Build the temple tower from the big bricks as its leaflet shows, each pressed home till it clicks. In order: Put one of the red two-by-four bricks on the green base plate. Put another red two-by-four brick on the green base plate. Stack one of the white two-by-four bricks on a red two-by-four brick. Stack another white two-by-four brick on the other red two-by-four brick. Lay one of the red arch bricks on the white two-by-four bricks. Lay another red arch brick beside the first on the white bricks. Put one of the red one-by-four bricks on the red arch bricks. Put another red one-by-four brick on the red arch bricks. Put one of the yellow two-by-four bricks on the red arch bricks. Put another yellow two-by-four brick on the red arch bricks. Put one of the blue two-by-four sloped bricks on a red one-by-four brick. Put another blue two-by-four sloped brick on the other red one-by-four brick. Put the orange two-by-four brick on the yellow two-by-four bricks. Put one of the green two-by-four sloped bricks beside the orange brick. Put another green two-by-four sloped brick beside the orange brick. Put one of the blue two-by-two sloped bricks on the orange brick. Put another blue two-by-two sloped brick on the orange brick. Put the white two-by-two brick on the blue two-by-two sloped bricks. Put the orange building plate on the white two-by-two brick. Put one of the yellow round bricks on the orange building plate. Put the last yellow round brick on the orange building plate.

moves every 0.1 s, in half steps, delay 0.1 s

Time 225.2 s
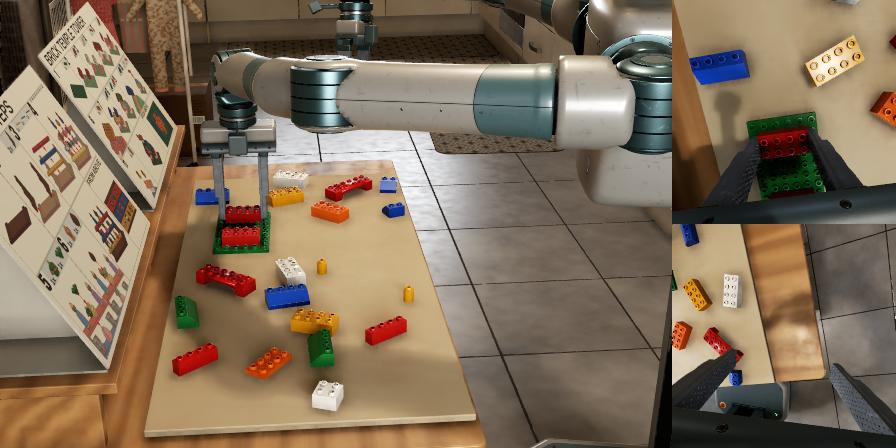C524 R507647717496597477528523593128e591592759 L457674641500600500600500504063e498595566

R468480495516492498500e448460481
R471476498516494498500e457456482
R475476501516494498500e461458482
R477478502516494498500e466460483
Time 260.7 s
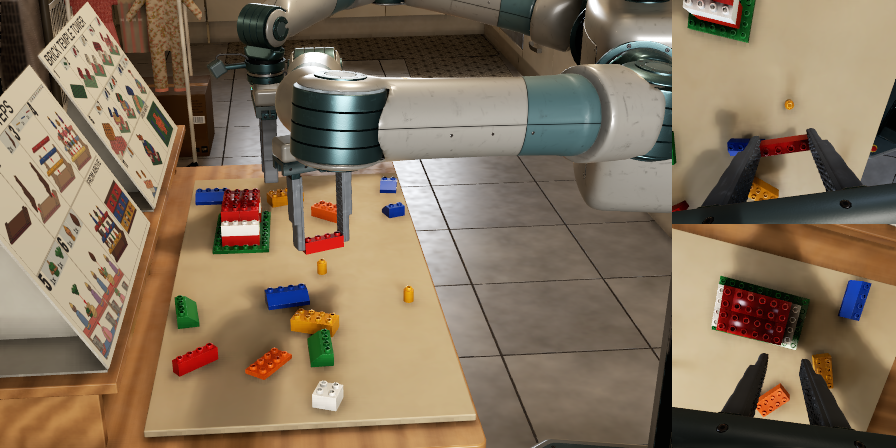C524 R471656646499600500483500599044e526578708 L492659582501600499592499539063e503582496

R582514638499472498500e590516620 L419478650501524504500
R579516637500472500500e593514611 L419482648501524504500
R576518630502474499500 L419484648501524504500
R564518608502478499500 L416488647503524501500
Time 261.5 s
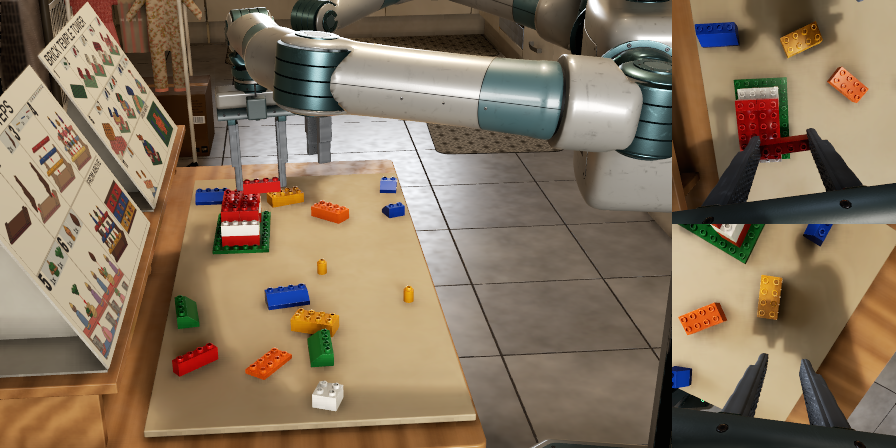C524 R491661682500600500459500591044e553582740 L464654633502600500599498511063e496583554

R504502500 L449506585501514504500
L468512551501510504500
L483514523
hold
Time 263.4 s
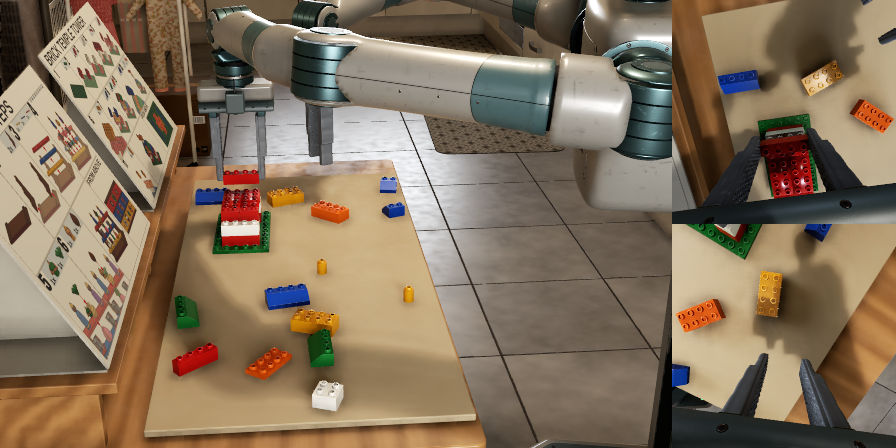C524 R491662682501600500459500591044e553583740 L457657645500600500600500504063e499587571

L504532494
L502530495
L500522496
L500514496
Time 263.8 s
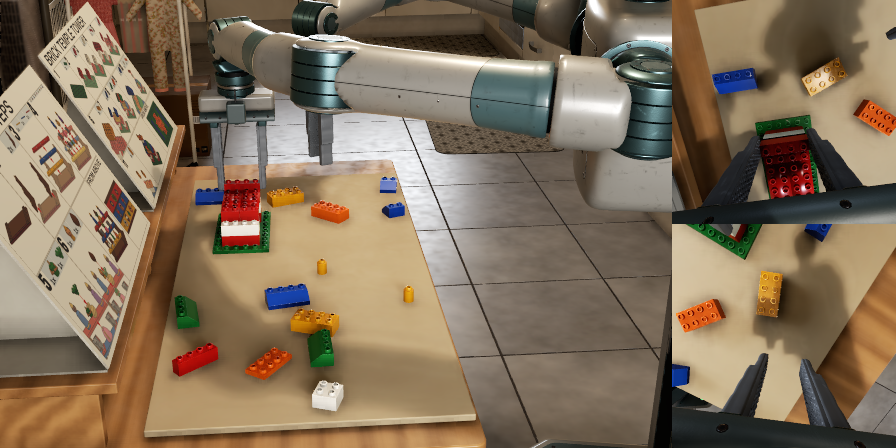C524 R491662682501600500459500591044e553583740 L457662645500600500600500504063e499590570

L504506494
L507502495
L504502494
L500504496
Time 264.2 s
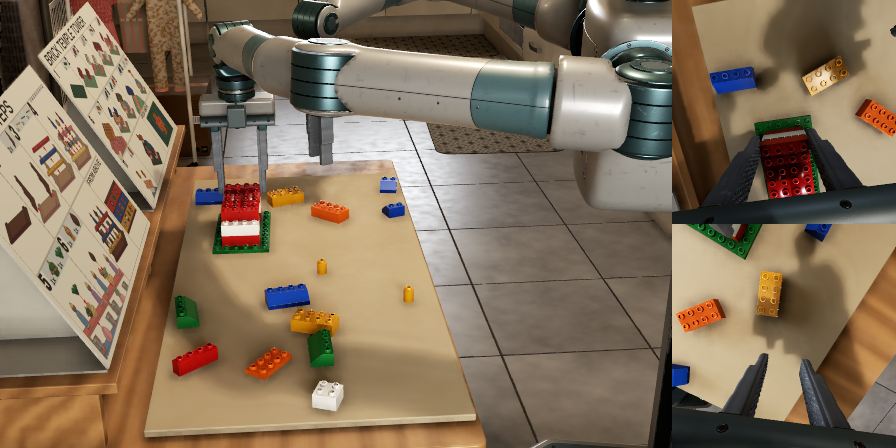C524 R492662682501600500459500591044e553583740 L457663644500600500600500504063e499590569

L501510497
L501518497
L501522497
L501522497
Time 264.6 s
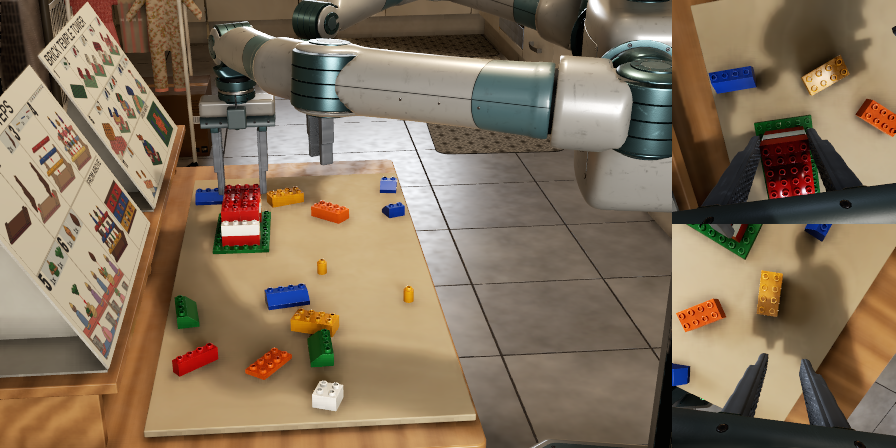C524 R492662682500600500459500591044e553583740 L457664644500600500600500504063e499591570

L501518497
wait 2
L502508499
L504500499
hold
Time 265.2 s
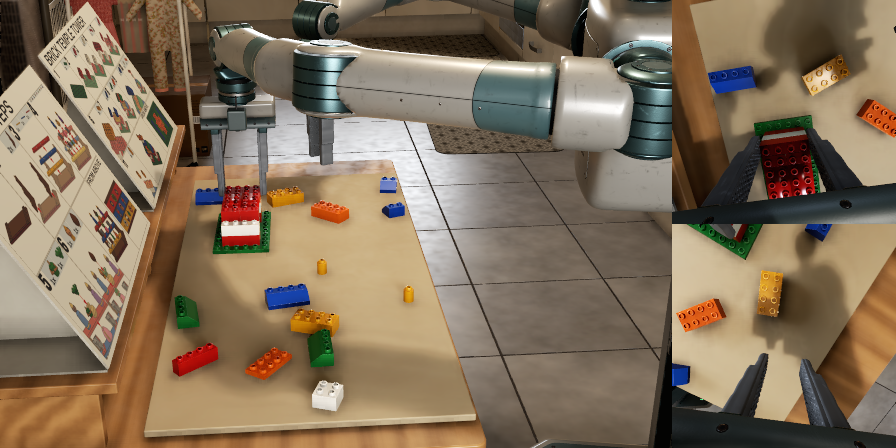C524 R492662682500600500459500591044e553583739 L457664644500600500600500504063e499591570

L504498499500500500513
hold
hold
hold
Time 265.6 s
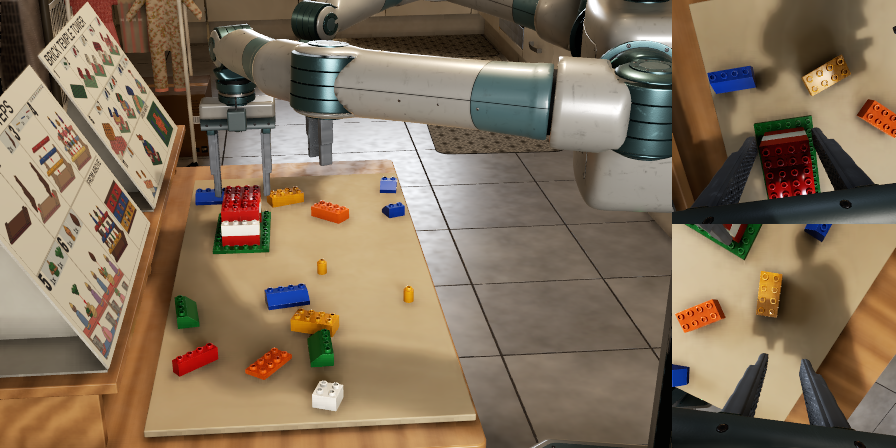C524 R491662682501600500459500591044e553583740 L457664644500600500600500504076e499591570

L501494497
L501484497
L500470496
L502456489500498500500
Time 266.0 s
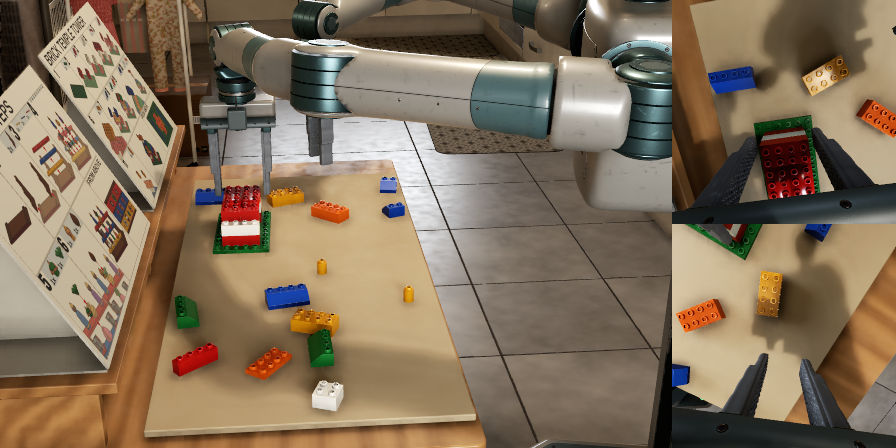C524 R491662682501600500459500591044e553583740 L457664644500600500600500504076e499590570

L502450476500496500500
L501458444500490500500
L499470411500486500500
L496484375500480500500
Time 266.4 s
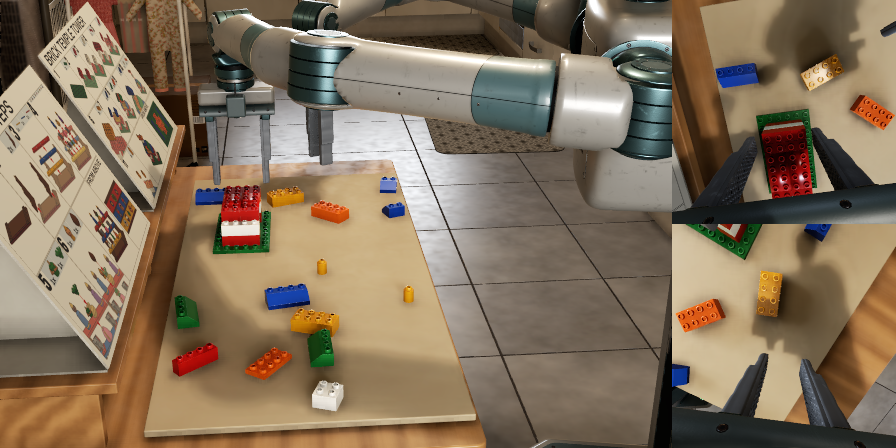C524 R492662682501600500459500591044e553583740 L457656640500600500600500507076e497585562

L496492352500478500500
L497500337500474500500
L497506332500474500500
L497512332499474498500
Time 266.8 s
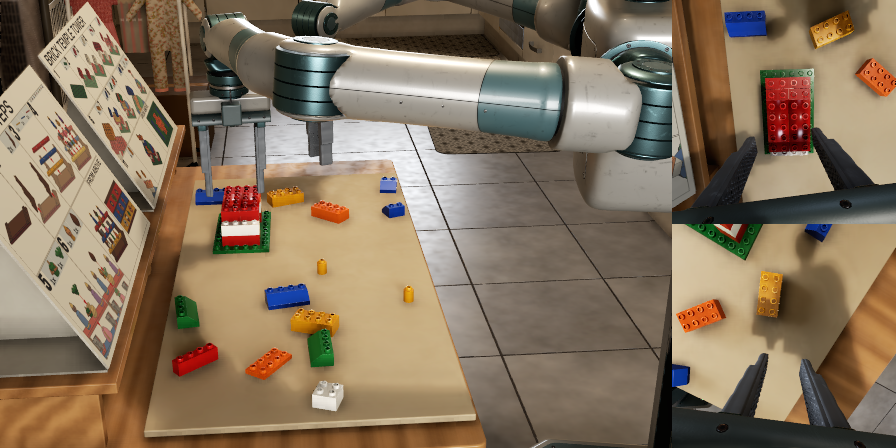C524 R491662682501600500459500591044e553583740 L456655620499600500598501518076e494584543

L497514332499474498500
L499516332499474498500
L498516330499472498500e527508362
L496518331499472498500e534506368
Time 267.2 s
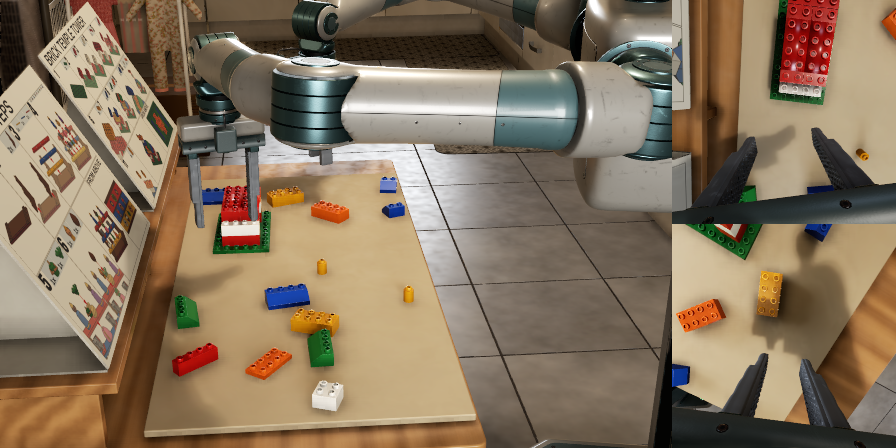C524 R491662682501600500459500591044e553583740 L455658591499600500594501534076e497585512

L496518331500472500500
R502498499 L497518332500474500500
L497520332500474500500
L497518332499474498500
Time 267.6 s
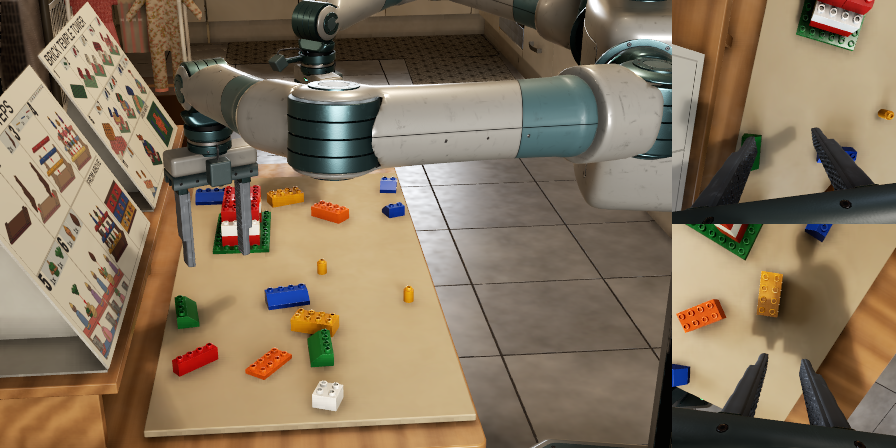C524 R491662682501600500459500591044e553582740 L454661564499600500588500548076e504586491

L496518335499474498500
L497518337500474500500
L497518343498474501500e556510417
L497516367498478501500e546508436
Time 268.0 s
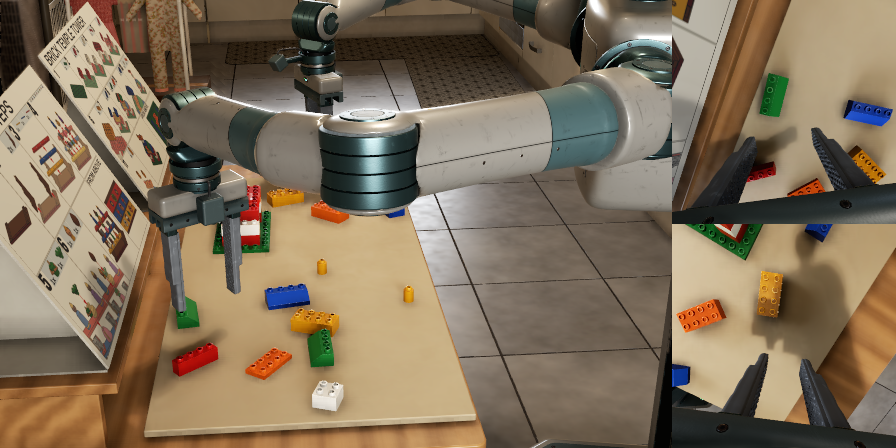C524 R491662682501600500459500591044e553582740 L453664538500600501580500560076e514589474

L498514396498484501500e534508455
L500512436500490500500e519506476
L501512468
L502506489
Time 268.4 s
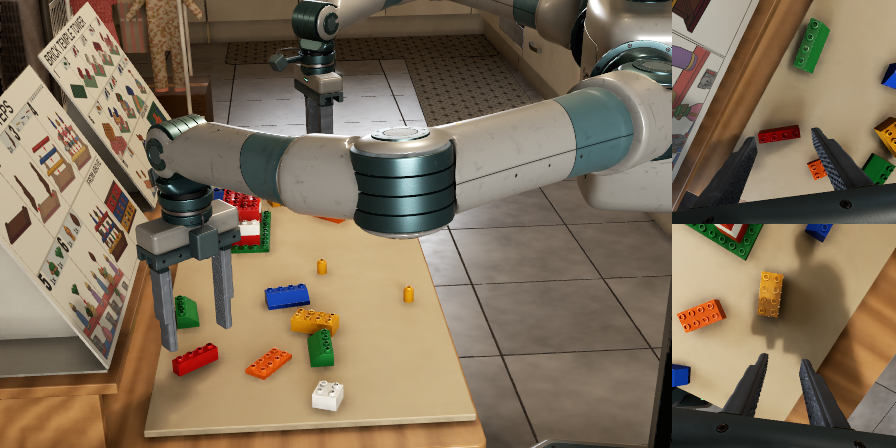C524 R491662682501600500459500591044e553583740 L453667522500600500575500566076e519590468

hold
hold
L502498499
hold
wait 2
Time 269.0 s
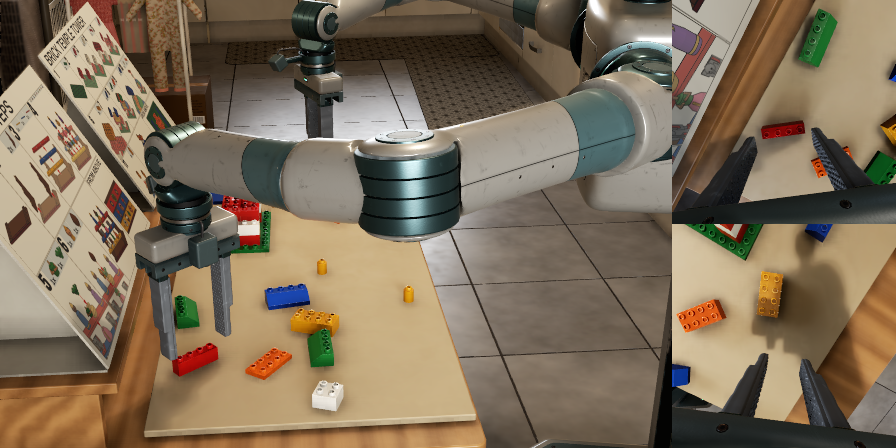C524 R491662682501600500459500591044e553583740 L453668521500600500574500567076e519590468

L503516501
L501532502
L501542502
L501538502
L503526501
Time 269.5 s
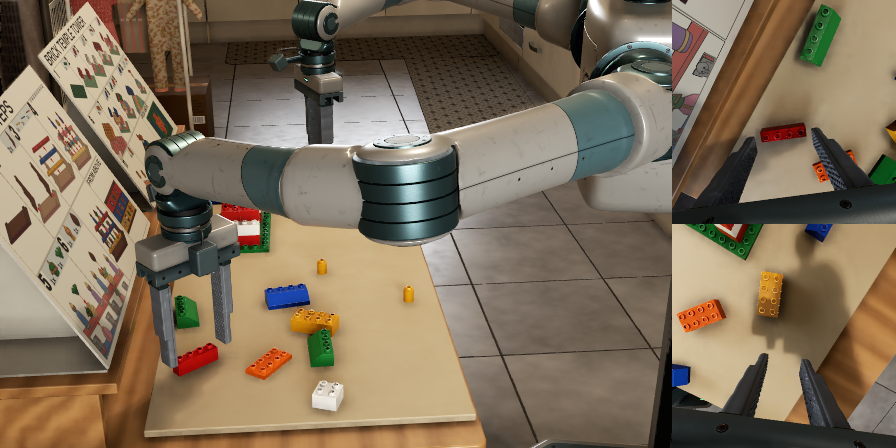C524 R491662682501600500459500591044e553583740 L452673521500600500574500567076e519592468

L503512501498500501500
hold
hold
hold
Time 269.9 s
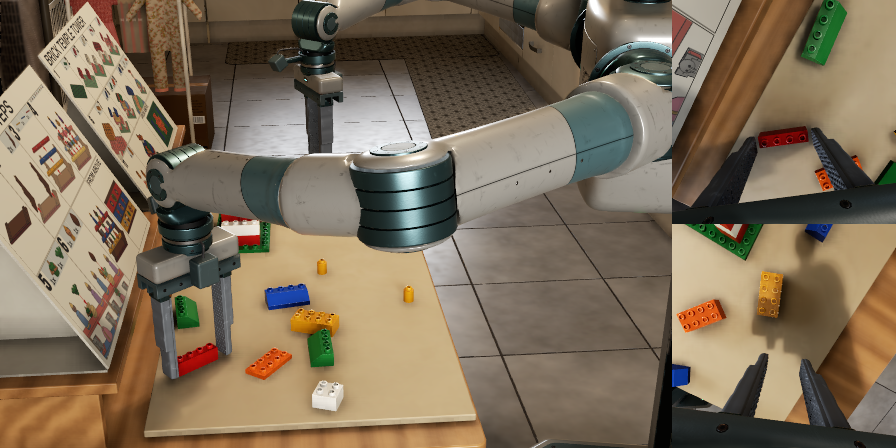C524 R491662682501600500459500591044e553583740 L452675521500600500574500567076e519593468

L502498499500502500472
hold
hold
hold
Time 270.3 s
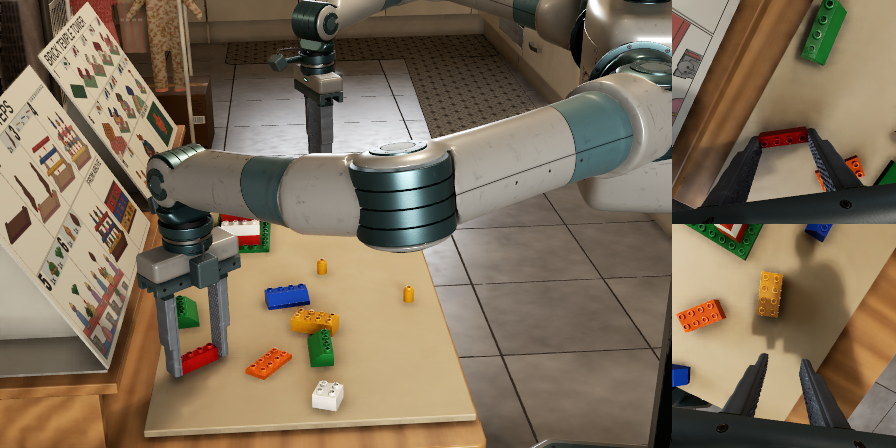C524 R491662682501600500459500591044e553583740 L452675521500600500575500567063e519593468

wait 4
L502498499
hold
hold
L503482501
L502468506
L503452525500504500500
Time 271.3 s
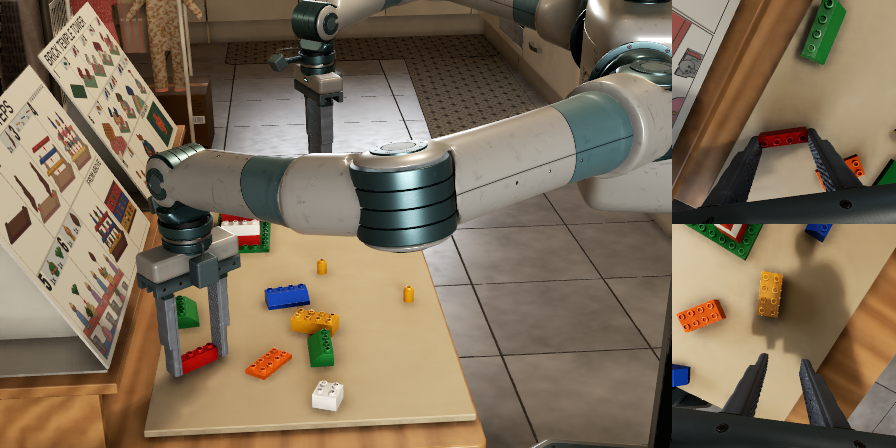C524 R491662682501600500459500591044e553583740 L452674521500600500575500567063e519593468

L506446551500510500500
L508448591500520500500
L511454626500526500500
L512464651500532500500e442480586
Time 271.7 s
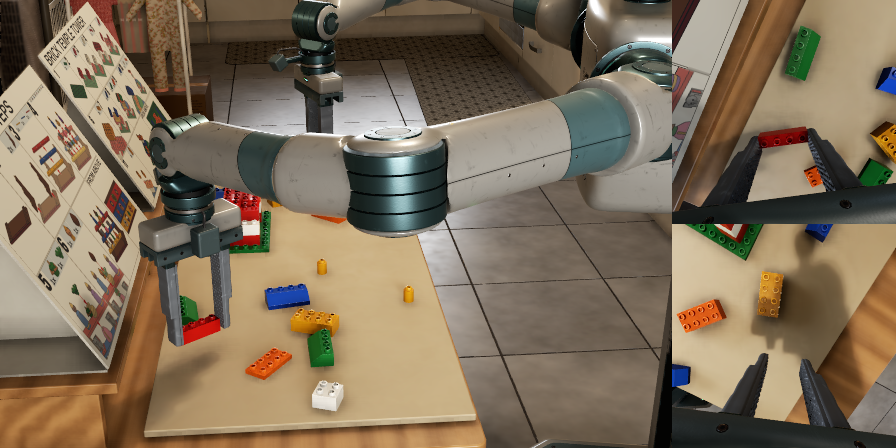C524 R491662682501600500459500591044e553583740 L453666532500600500580500560063e515589474

L514470663500534500500e436478603
L514474668500536500500
L514478670500536500500
L514482670500536500500
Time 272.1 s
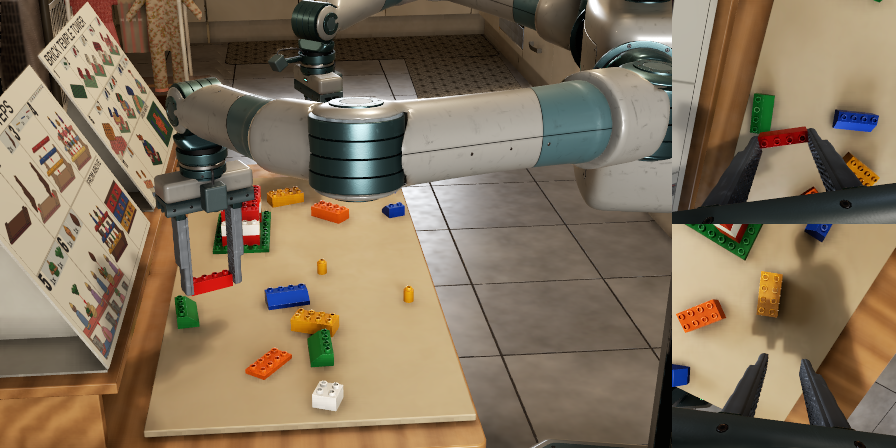C524 R491662682501600500459500591044e553583740 L455662559500600499590500544063e505586490

L514484670500536500500
L514486670502536499500
L514486668503536501500
L515488665503536501500
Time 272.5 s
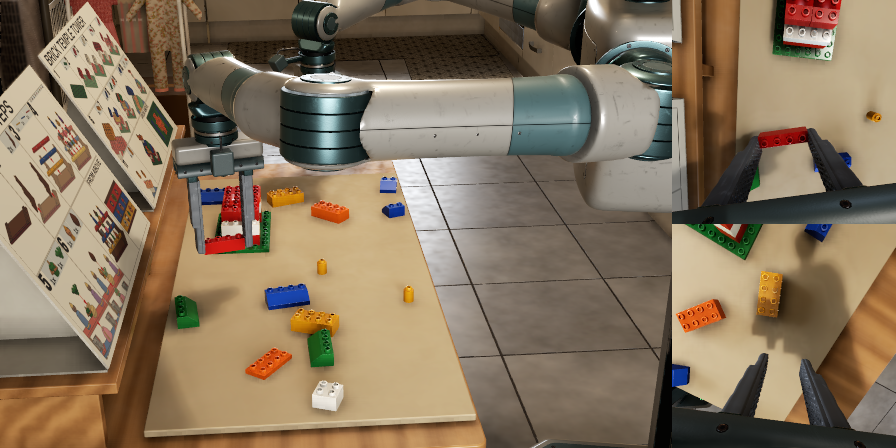C524 R491662682501600500459500591044e553583740 L457659586500600499597500525063e497586511

L514488657501534502500
L512488634501530502500
L509488603501522502500
L507490564501514502500
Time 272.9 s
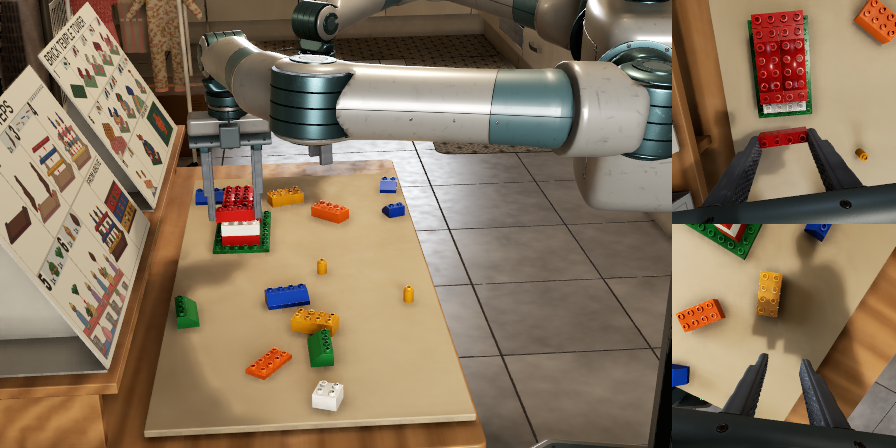C524 R491662682501600500459500591044e553583740 L458658607500600499600500509063e494586528

L506492532
hold
hold
hold
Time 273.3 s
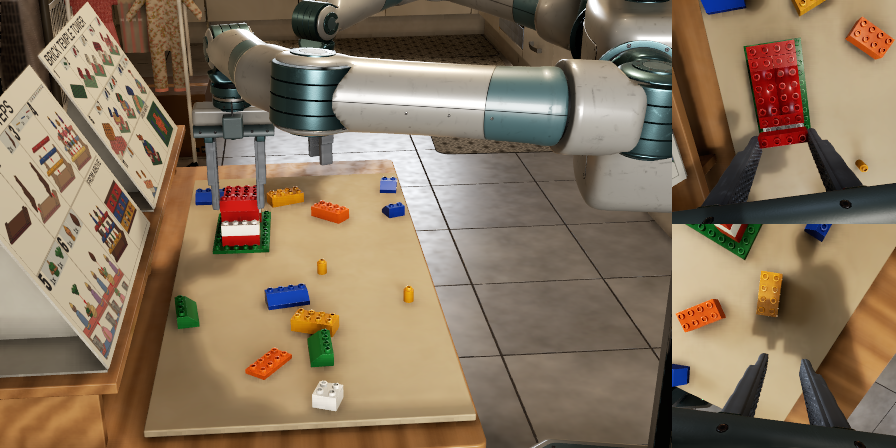C524 R491662682501600500459500591044e553583740 L459657613499600499600501505063e494585535

hold
hold
hold
L500498496
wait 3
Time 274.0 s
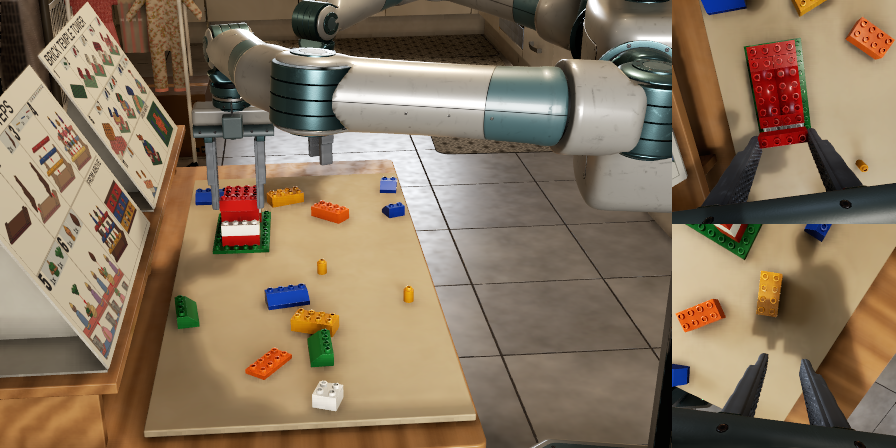C524 R491662682501600500459500591044e553583740 L458657613499600499600501505063e494585535

L503510497e500504504
L501522497e500510504
L504530499
L504528500502502499500
L504522500
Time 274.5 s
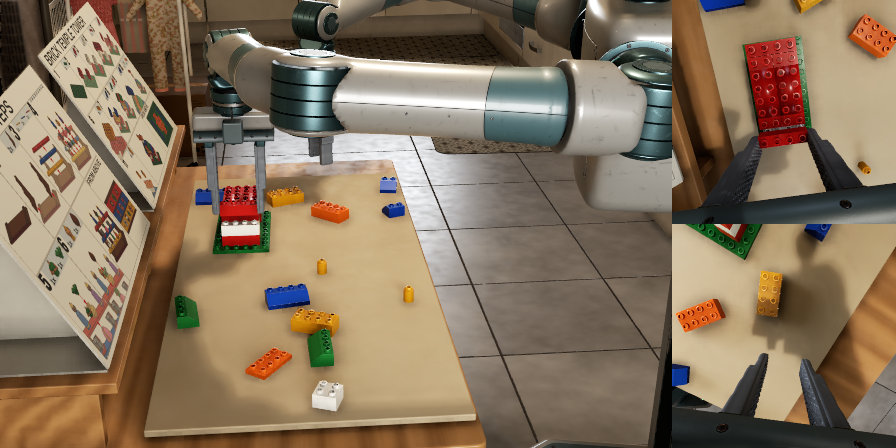C524 R491662682501600500459500591044e553583740 L458660613499600499600501505063e494586535

L502514499
L499508498500500500500
L497504499
L500502500
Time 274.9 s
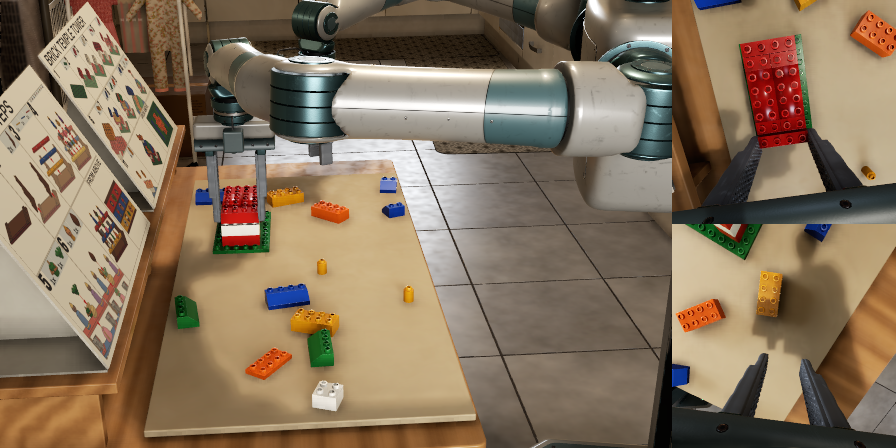C524 R491662682501600500459500591044e553583740 L459663613500600500600500504063e494588536

L504504499
L504512499
L503520497
L501524497
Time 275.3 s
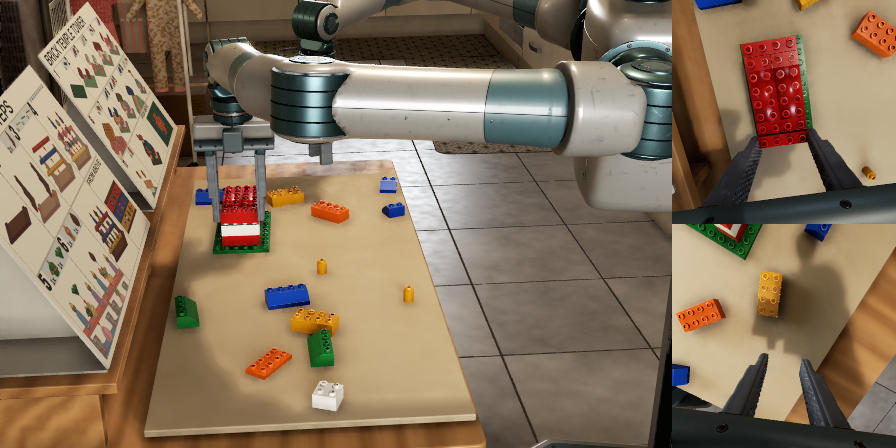C524 R492662682501600500459500591044e553583740 L458663613500600500600500504063e494588536

L501528497
hold
hold
hold
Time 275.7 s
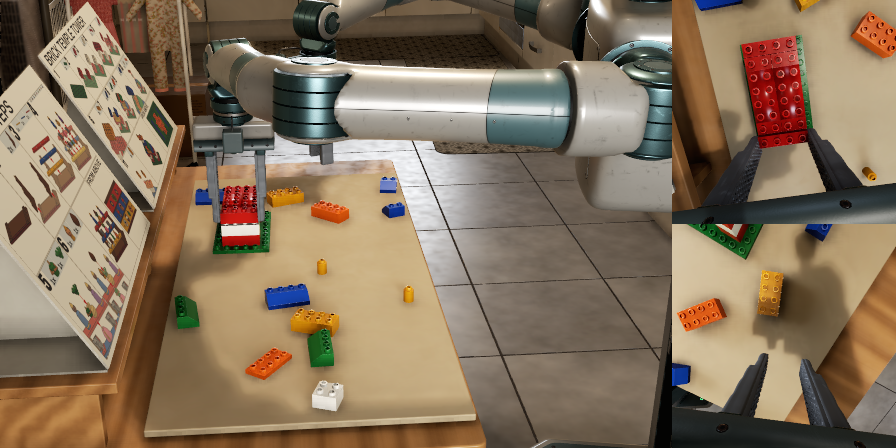C524 R492662682500600500459500591044e553583740 L458663613499600501600501504063e494588536

L503512497
L503500497
L503498497
L505498496
L506500498
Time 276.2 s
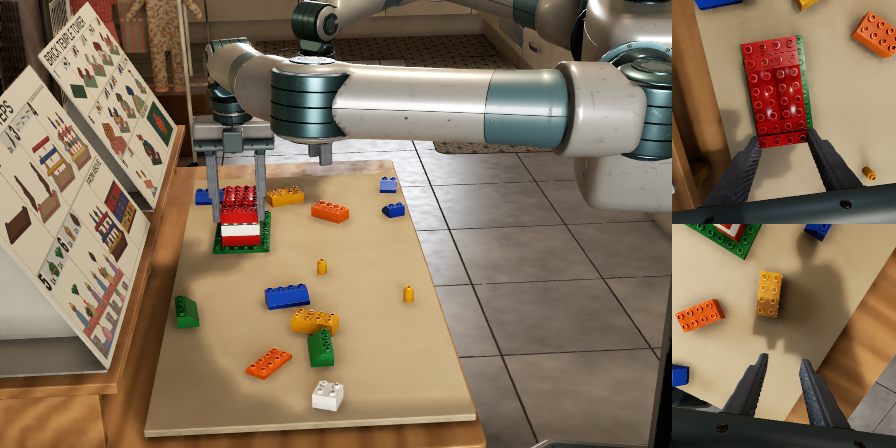C524 R491662682501600500459500591044e553583740 L458663613499600500600501504063e494588536

hold
L501500497
L497502499
L500502500
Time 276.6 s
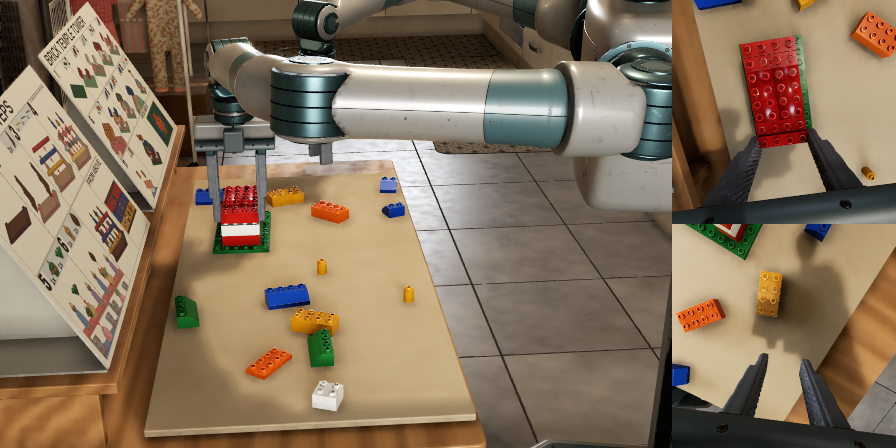C524 R492662682501600500459500591044e553583740 L459663613500600500600500504063e494588536

L504504499
L504512499
L503518497
L503522497
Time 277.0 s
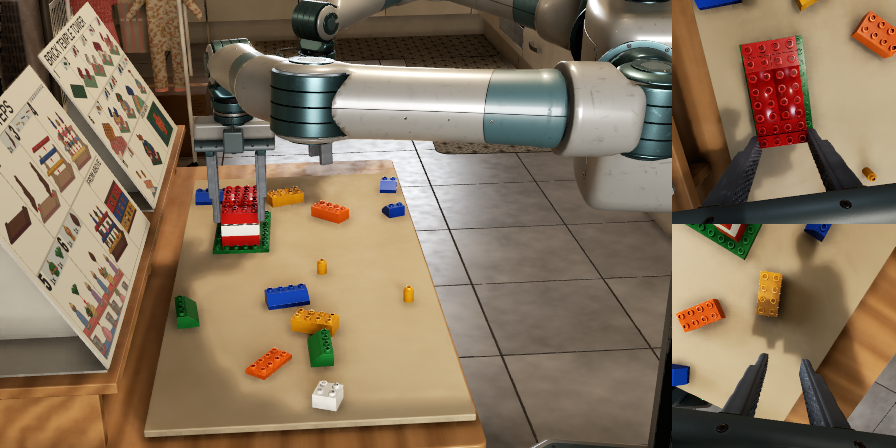C524 R491662682501600500459500591044e553583740 L459663613499600500600501504063e494588536

L503524497
hold
hold
L502510495
L502502495
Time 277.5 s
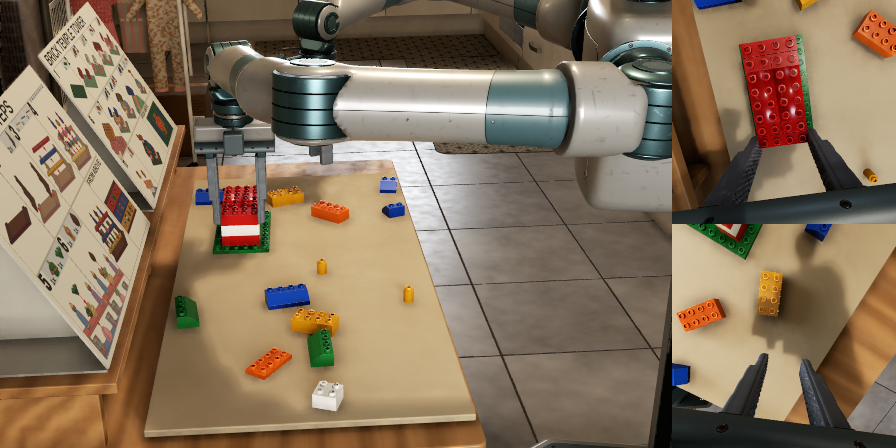C524 R492662682500600500459500591044e553583740 L459664613499600500600501504063e494589536

L502500495
L502500495499500498513
hold
hold
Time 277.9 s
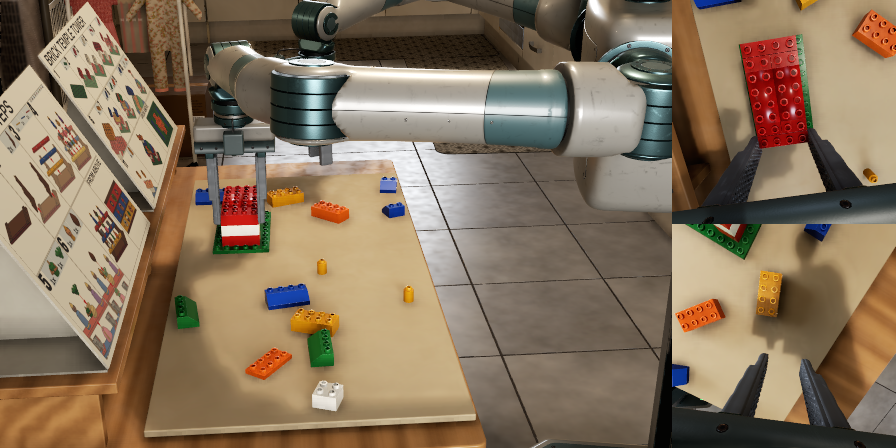C524 R491662682501600500459500591044e553583740 L459664613499600500600501504068e494589536

hold
L502490499
R501502497 L501468497
R498506494 L504448494
